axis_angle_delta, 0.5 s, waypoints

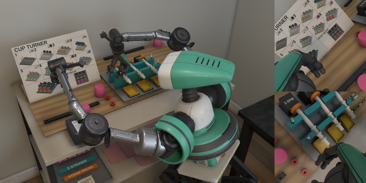R 549 -29 177, 11 49 -86, -18 -84 -50, 31, tips 15 24 124, 24 70 126, 6 70 125, -10 40 66, -21 39 60. L 667 205 191, 0 0 -100, -80 60 0, 31, tips 15 -24 125, 24 -70 126, 7 -70 126, -10 -40 66, -21 -39 60. Base. Camera -290 976 1064, 46 -65 -61, -82 -57 -1

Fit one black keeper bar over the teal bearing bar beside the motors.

right position: 0.6 -1.2 1.1; rotation: -0.37 -0.01 0.93 1.9; gripper: 4.2; thumb: 0.0 -0.8 0.0; index: 0.0 0.7 0.0; middle: 0.0 0.7 0.0; ring: -0.1 0.0 0.0; little: 0.1 0.0 0.0
left position: 0.0 -0.1 0.0; rotation: 0.95 0.19 -0.26 0.1; gripper: 3.2; thumb: 0.0 0.1 0.0; middle: 0.0 0.0 0.0; little: 0.0 0.0 0.0
base: 0.0 0.0 0.0
